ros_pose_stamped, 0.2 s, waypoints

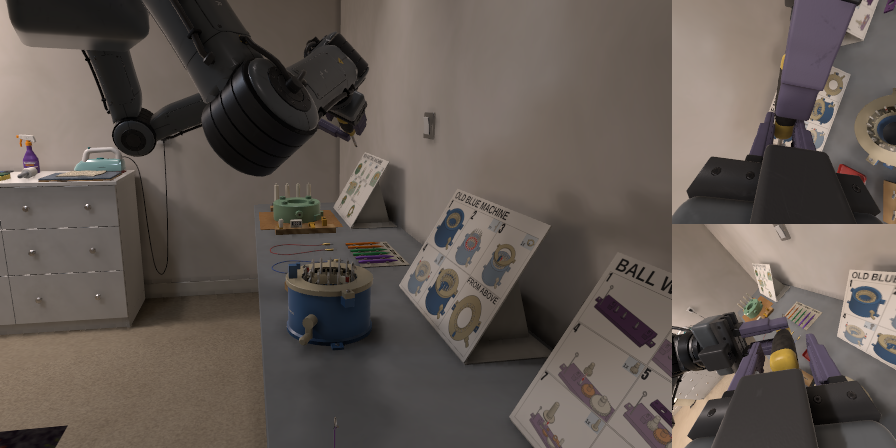R 480 -20 446, 59 71 -40, 58 -71 -40, 60. L 509 19 426, 61 -66 -43, -57 1 -82, 27. Base. Camera -47 -936 473, 47 85 -23, 88 -48 1
right_pose: {position: {x: 0.4798, y: -0.0196, z: 0.4457}, orientation: {x: -0.817, y: -0.176, z: -0.431, w: 0.340}}
right_gripper: {position: 0.0600}
left_pose: {position: {x: 0.5091, y: 0.0192, z: 0.4263}, orientation: {x: -0.469, y: 0.704, z: -0.527, w: 0.085}}
left_gripper: {position: 0.0267}
base: {forward: 0.0000, left: 0.0000, turn_left: 0.000}

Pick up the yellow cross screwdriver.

right_pose: {position: {x: 0.4909, y: -0.0057, z: 0.4377}, orientation: {x: -0.817, y: -0.175, z: -0.431, w: 0.339}}
left_pose: {position: {x: 0.5090, y: 0.0192, z: 0.4265}, orientation: {x: -0.468, y: 0.704, z: -0.527, w: 0.084}}
left_gripper: {position: 0.0000}
base: {forward: 0.0001, left: 0.0001, turn_left: 0.000}
